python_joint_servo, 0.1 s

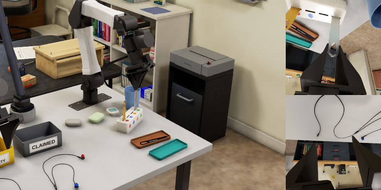R joints 3 -22 126 45 90 -10, 325 -296 919, 52 2 -85, -20 98 -10, 75. L joints -3 -15 112 62 98 16, 312 322 950, 36 15 -92, -35 94 1, 21. Camera 1494 -913 1694, -62 67 -42, 72 69 4
right.servo_j([0.048, -0.378, 2.192, 0.778, 1.577, -0.178])
right.gripper.move(0.075)
left.servo_j([-0.045, -0.267, 1.946, 1.080, 1.703, 0.283])
left.gripper.move(0.021)

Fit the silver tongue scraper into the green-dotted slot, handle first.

left.servo_j([-0.047, -0.276, 1.977, 1.055, 1.702, 0.282])
left.gripper.move(0.018)
